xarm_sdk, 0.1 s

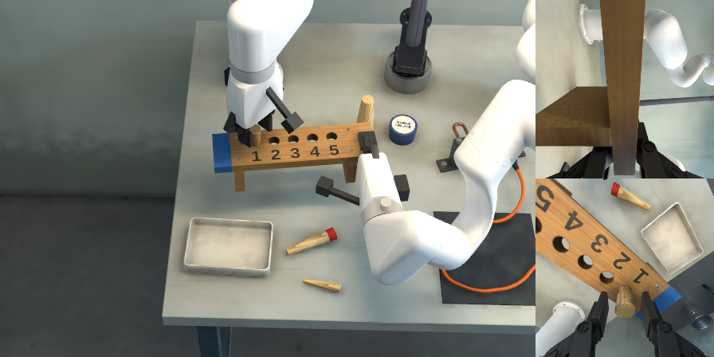R 371 -263 203, 1 1 -100, 84 -54 0, 44. L 337 -58 150, -96 -29 0, 0 0 100, 18. Camera 1402 -33 1436, -59 -12 -80, -19 98 -1
right.set_servo_cartesian([370.7, -263.2, 203.3, 180.0, -0.7, 57.1])
right.set_gripper_position(419)
left.set_servo_cartesian([336.7, -57.8, 150.3, 89.9, 0.0, -73.3])
left.set_gripper_position(167)

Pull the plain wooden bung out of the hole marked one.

right.set_servo_cartesian([370.7, -263.2, 203.6, 179.9, -0.7, 57.1])
right.set_gripper_position(37)
left.set_servo_cartesian([336.8, -57.9, 151.2, 89.8, -1.0, -73.3])
left.set_gripper_position(1)
